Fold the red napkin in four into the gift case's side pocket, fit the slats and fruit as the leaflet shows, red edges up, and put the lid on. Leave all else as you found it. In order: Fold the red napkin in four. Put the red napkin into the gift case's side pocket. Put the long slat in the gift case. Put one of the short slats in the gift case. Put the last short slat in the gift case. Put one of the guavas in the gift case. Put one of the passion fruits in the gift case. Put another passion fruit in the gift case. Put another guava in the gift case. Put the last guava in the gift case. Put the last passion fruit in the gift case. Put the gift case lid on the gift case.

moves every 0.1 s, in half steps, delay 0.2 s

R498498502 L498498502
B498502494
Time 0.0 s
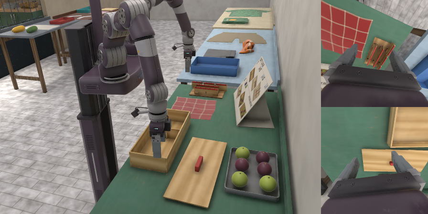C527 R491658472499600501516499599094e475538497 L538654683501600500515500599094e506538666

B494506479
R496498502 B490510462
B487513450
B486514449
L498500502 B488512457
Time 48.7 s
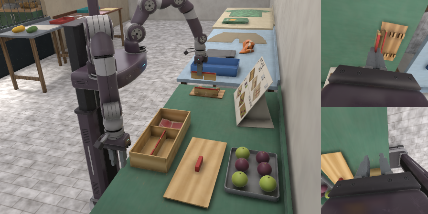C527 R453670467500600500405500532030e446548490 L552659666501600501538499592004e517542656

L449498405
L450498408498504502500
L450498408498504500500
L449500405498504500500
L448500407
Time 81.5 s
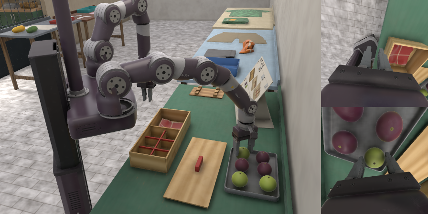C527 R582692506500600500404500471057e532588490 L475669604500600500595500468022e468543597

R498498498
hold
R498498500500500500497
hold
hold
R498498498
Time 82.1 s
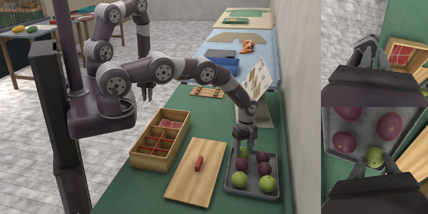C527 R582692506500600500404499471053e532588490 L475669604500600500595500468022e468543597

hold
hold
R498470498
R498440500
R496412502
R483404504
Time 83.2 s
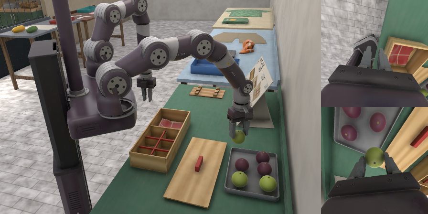C527 R572669510501600500405501470053e526559494 L475669604500600500595500468022e468543597

R400498543500492502500
R402500543500492502500
R402500543500494502500
R400500545500494502500
R400500545502494500500
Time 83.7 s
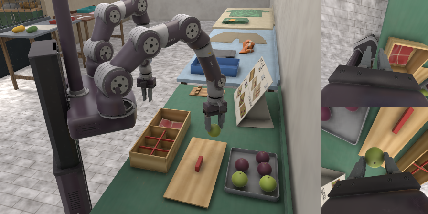C527 R546669522500600500407500464053e515550504 L475669604500600500595500468022e468543597

R400500543502494500500
R400500543502492502500
R402498543500492502500
R405498541500494502500
R422500533502496502500
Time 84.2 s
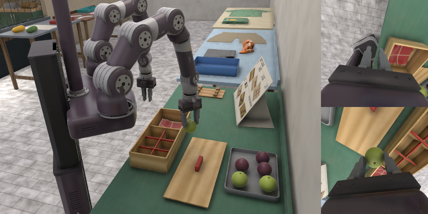C527 R521669534501600500409500459053e501547516 L475669604500600500595500468022e468543597

R439500523502496502500
R464498514
R481498506
hold
hold
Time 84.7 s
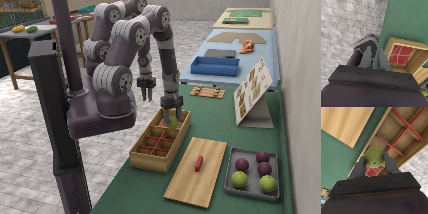C527 R505669541500600500410500456053e492546521 L475669605500600500595500468022e468543597

hold
hold
hold
R494524497500496500500
R490550497500494500500
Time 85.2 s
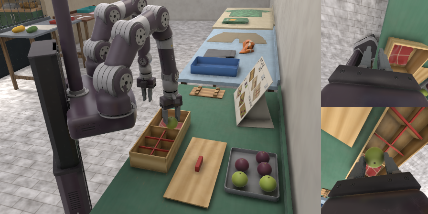C527 R505669541500600500410500456053e492546521 L475669605500600500595500468022e468543597

R490560497500494500500
R492558497
R496554498
R496548498
R498536498502500498497
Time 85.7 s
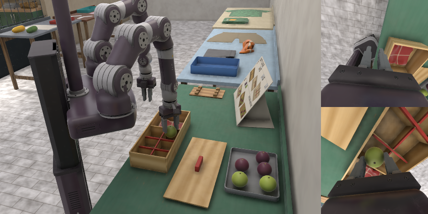C527 R503684541499600499412499453053e494559526 L475669605500600500595500468022e468543597

R498526496502500498505
hold
R498504498500500500500
hold
hold
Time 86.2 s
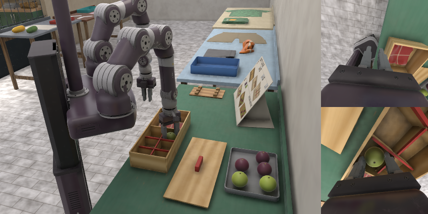C527 R503690541500600500412500453057e495565527 L475669605500600500595500468022e468543597

hold
R498474498
R498448498
R500426498
R505420493
R527430475500504500500
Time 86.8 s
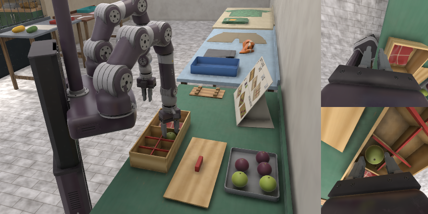C527 R503683541500600500412500452057e494556525 L475669605500600500595500468022e468543597

R553450458500508500503
R573476442498510500500e553480458 Le498500500
R582498435498512500500
R582508433500512500500
R582510433500512500500
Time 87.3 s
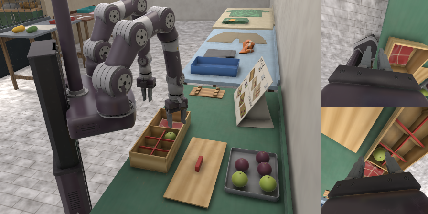C527 R515670531500600500409500458060e503547514 L475669604500600500595500468022e468543597

R582508433498512498500
R583510431498514498504
R584510431498514498500
R584510433498512498500
R584510431498512498500
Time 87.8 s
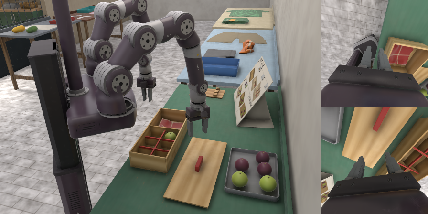C527 R537673515499600501405499469064e517551500 L475669604500600500595500468022e468543597

R582508433500514498500
R582508433500514498500
R584508431498512498504
R582508433498512498500
R578508437498512498500
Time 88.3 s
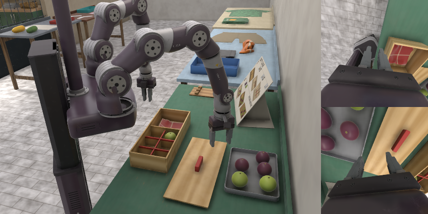C527 R559676498499600501402500480064e528559486 L475669604500600500595500468022e468543597

R562506449498510498500
R545504463498506498500
R525502479500504498500
R511500489
hold
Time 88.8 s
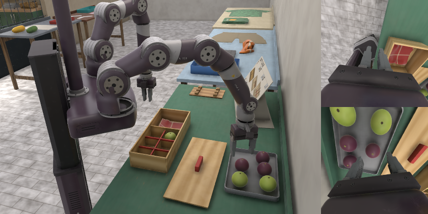C527 R576678485500600500401500488068e533567478 L475669604500600500595500468022e468543597

R500498498
hold
hold
R496516504
R495534509498500500500
R495546511
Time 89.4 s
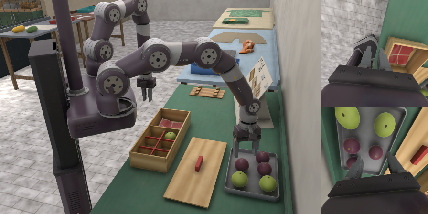C527 R577679484500600500401500489068e533569478 L475669604500600500595500468022e468543597

R495544509
R496536504
R498526500500500500497
R498514498
R498508498
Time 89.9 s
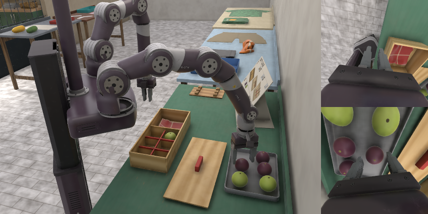C527 R576690487500600499401500489068e534578480 L475669604500600500595500468022e468543597

R500502500500500498497
hold
R498498500500500500497
hold
R498498498500500500497
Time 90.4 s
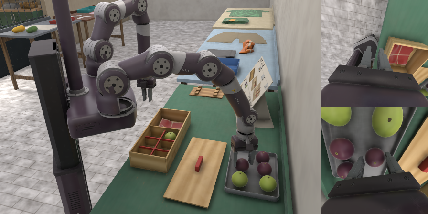C527 R576692487500600499401500489059e534579480 L475669604500600500595500468022e468543597

hold
R498498500500500500497
hold
R498498500500500498497
hold
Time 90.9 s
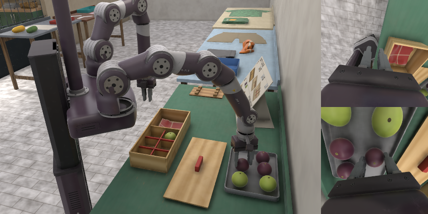C527 R576692487500600499401500489053e534580480 L475669604500600500595500468022e468543597

hold
R498468498
R498434500
R492410503
R481404510
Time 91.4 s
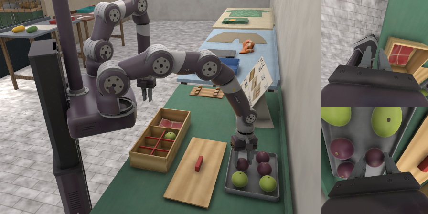C527 R576688487501600499401501489052e533573480 L475669604500600500595500468022e468543597

R457420527500496502500
R432446544500492502500
R415474555500490502500
R409492558502490502500
R406500560502490502500
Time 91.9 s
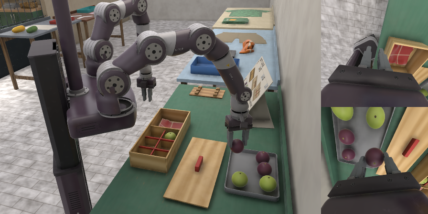C527 R566669494501600499401501485052e525553485 L475669604500600500595500468022e468543597

R404500561500490502500
R405500559500490502500
R405500559502490502500
R404502561502490502500
R405502559502490502500
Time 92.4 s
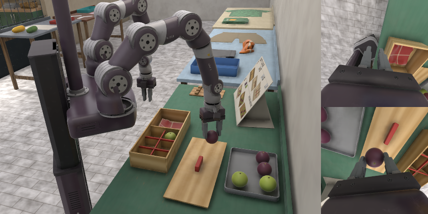C527 R541669509501600499403501476052e515547498 L475669604500600500595500468022e468543597

R405502559502490502500
R405500559500490502500
R405500559500490502500
R405500559502490502500
R405502559502490502500
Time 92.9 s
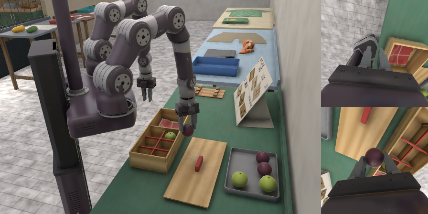C527 R517669526501600499406501467052e500545513 L475669604500600500595500468022e468543597

R405502557502490502500
R405500557502490502500
R411500554502490502500
R431500540502492502500
R455500525502494502500
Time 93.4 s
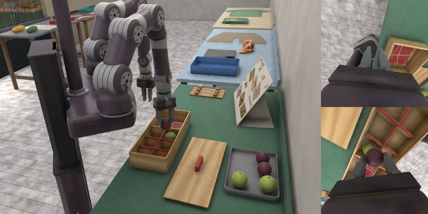C527 R493670542501600499409500459052e483545525 L475669605500600500595500468022e468543597

R474500513
R485500506
hold
hold
hold
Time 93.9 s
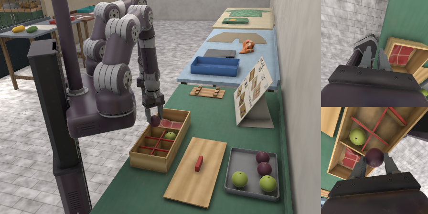C527 R485670547500600500410500456052e478546527 L475669604500600500595500468022e468543597

hold
hold
R500524498500496500500
R500550498500494500500
R500562498500496500500
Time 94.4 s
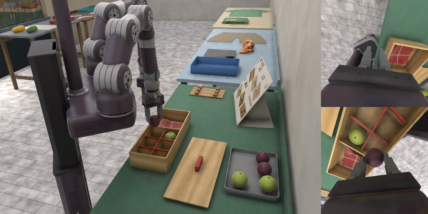C527 R485672547500600500411500455052e478548528 L475669604500600500595500468022e468543597

R498558498500498500500
R498554496
R498548496
R498536496
R498522498502498498504
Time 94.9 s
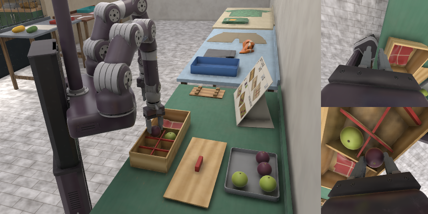C527 R485688547500600499412499453051e480562533 L475669605500600500595500468022e468543597

R498510498
R498502498500500500500
hold
hold
hold
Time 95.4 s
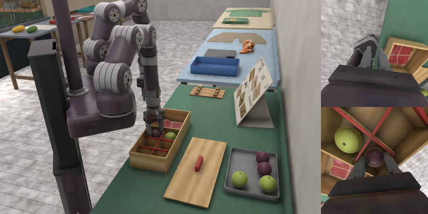C527 R485691547500600499412499452055e480565534 L475669604500600500595500468022e468543597

R498474498
R500446498
R500424500
R505418495
R534428484502504500500
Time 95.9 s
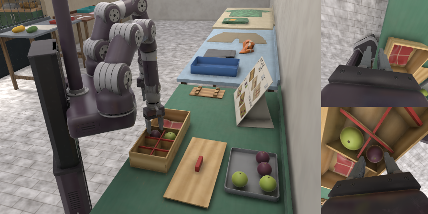C527 R485682547500600500412500452055e479556532 L475669605500600500595500468022e468543597

R566452467502506498503
R585478458502508498500
R594498453502510496500
R600506451503510494500
R600506451503510494500
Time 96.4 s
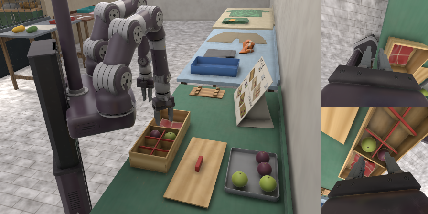C527 R502671540501600502410502457058e491547521 L475669604500600500595500468022e468543597

R598506451503510494500
R598506451503508494503
R602506451503510492500
R603506449503510492500
R603506449501510492500
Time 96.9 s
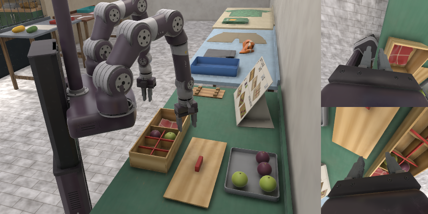C527 R528673528506600505406507465061e508550510 L475669604500600500595500468022e468543597

R603506448501510492500
R601506447501510490500
R601506449499510490503
R600506451499510492500
R601506449499510492500
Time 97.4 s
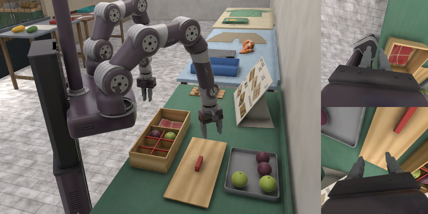C527 R554675516512599506404513474063e520556498 L475669604500600500595500468022e468543597

R599506449499510492500
R599506449499510492500
R599504449501510492500
R596504451501510492503
R594506453501510492500
